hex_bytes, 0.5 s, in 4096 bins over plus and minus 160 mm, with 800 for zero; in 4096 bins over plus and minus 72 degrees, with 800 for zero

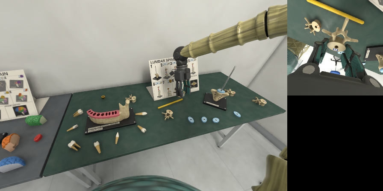R 252 430 538, 18 92 -34, 88 1 47, 49. Base. Head -6 40. Camera 573, 0 65 76, 100 0 0

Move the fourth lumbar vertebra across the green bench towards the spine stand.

72EAEEC1C8A87FE99AA72801800801800800
